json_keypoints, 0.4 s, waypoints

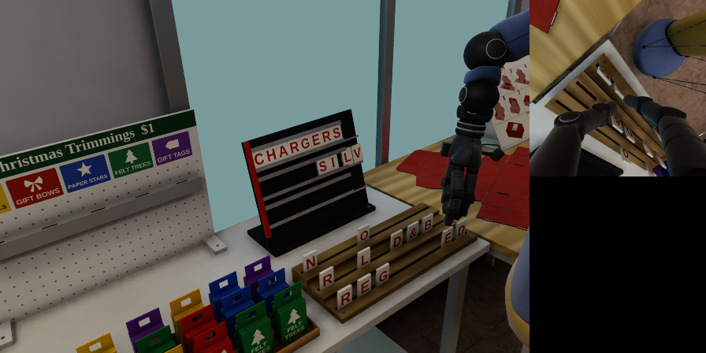R 448 -379 92, 3 25 -97, -62 76 18, 30, tips 0 -12 177, 15 18 178, -15 62 178. Camera 78 490 627, 69 -58 -43, -67 -74 -9
{"arm": {"points": [444.8, -408.9, 208.0, 463.7, -398.4, 87.4, 432.6, -360.4, 96.2], "thumb": [0.0, -12.1, 177.0], "index": [15.2, 18.2, 178.0], "middle": [-15.2, 62.4, 178.3]}}

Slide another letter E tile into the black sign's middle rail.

{"arm": {"points": [437.3, -407.5, 156.9, 457.9, -398.2, 36.4, 426.6, -360.2, 44.4], "thumb": [0.0, -12.6, 177.2], "index": [15.2, 18.1, 178.0], "middle": [-15.2, 62.1, 178.4]}}
